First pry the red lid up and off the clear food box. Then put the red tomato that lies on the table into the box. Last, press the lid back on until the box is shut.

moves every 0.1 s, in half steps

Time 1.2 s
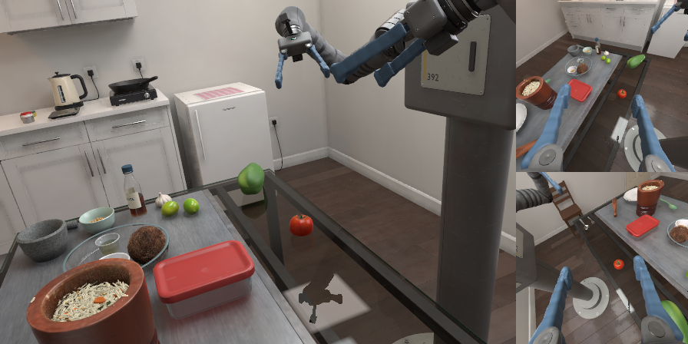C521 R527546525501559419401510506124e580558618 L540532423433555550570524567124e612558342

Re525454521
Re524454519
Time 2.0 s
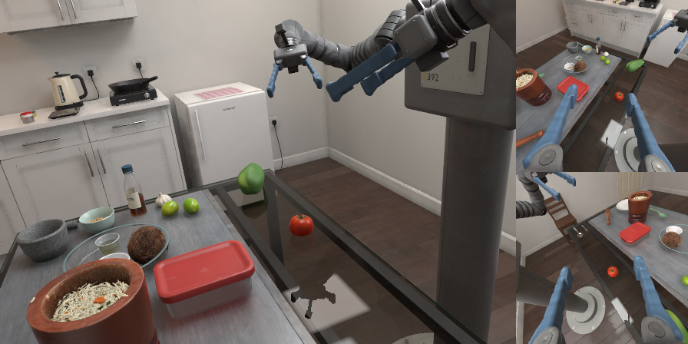C521 R519553520492550414401507513124e587550622 L535538421435554554568510572084e614564344

R416566448471528515500 L451560478534486481460
R415566450471528515500 L451560478534486481460
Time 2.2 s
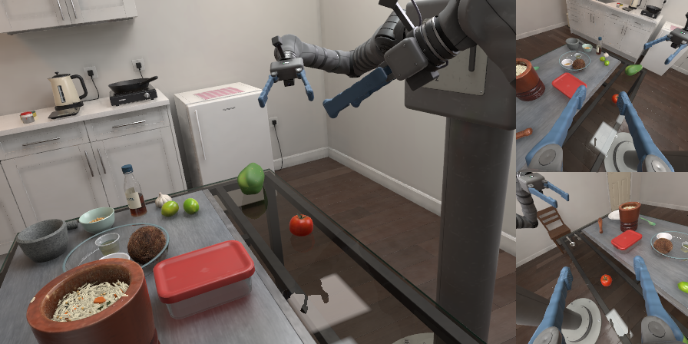C521 R511559515483542411402504521124e587553621 L530543419436552557566498575051e616570346

R414566449472528515500 L448560479535486479500
R414566449472528515500 L448560479535486479500
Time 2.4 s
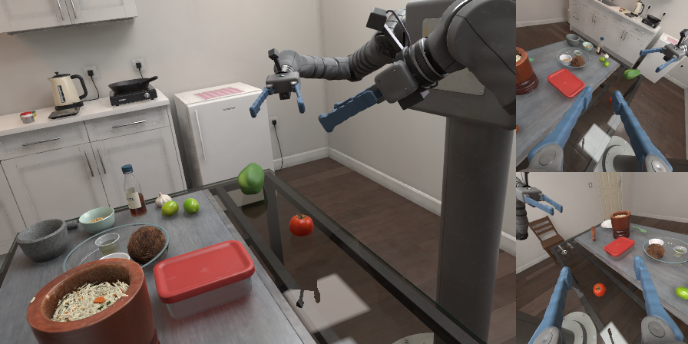C521 R504564511474533409404502528124e587556620 L526549417437550560562486577040e617575349

R416566448473528514500 L449560477535486479500e508558542
R423566449473528514500 L449558477534484481500
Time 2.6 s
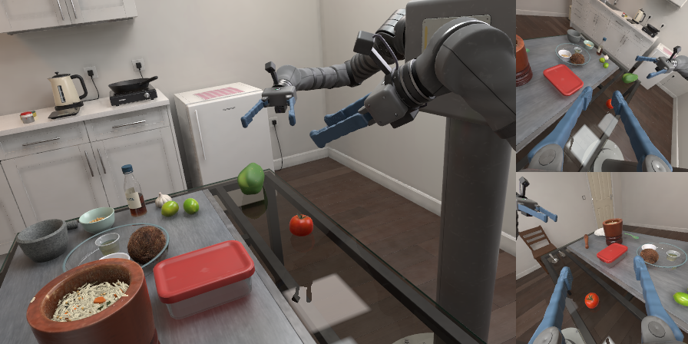C521 R496570506466524409406501535124e584561618 L521554415438547563558474577040e618580352

R429564445476528513500 L451558478535484479500
R434564443480528510500 L449558477535484479500
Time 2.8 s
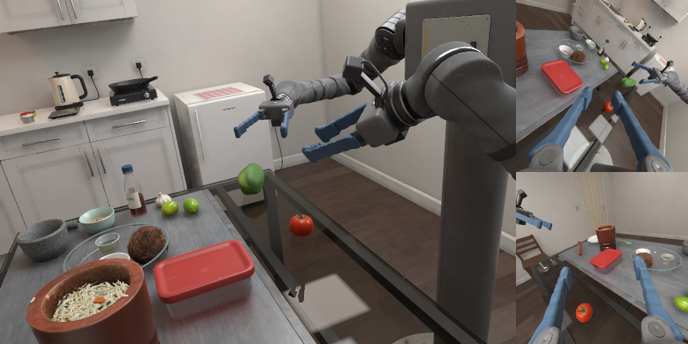C521 R490576502458516411410500543124e582567614 L517559413438544565552462576040e618585356

R441564438483530507500 L449560477535486479500
R449562435486530506500 L449560477534486481500
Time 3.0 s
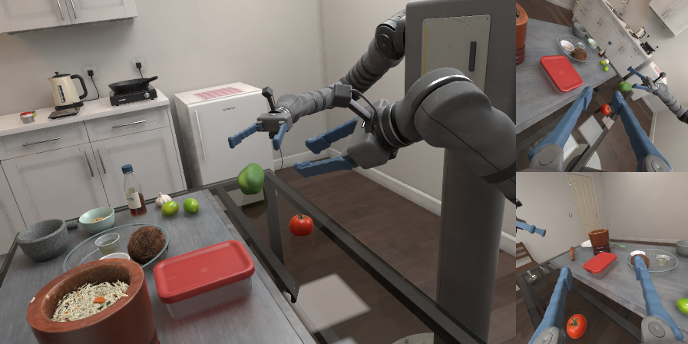C521 R485582496450511414414501550124e579573610 L512564411438541567546451574040e618588360

R469546431486522506500e417476488 L456552481530486484500
R480536450491518505500e403438502 L465542485524488487500
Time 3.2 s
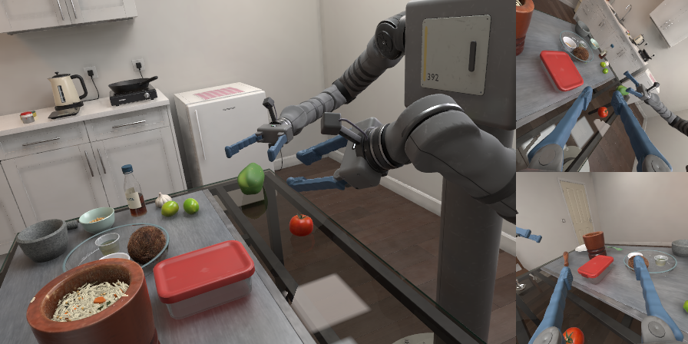C521 R482585490444506417417502556124e573574608 L509569409437538568541442570040e618591363

R485534466496516500500e418444500 L472532489520490490500
R483536476498518499500e442476487 L474528490518492491500
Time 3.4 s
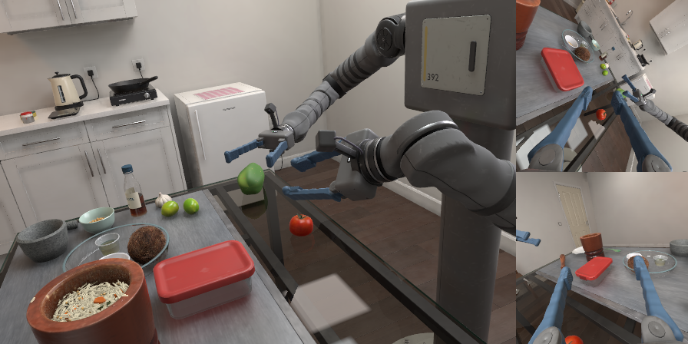C521 R481588487440505420420502560124e565568608 L506572408437536569537436567040e617593365

R485540462499520497500e453514468 L469534487521492488500
R490546444501522498500 L460544482526490484500
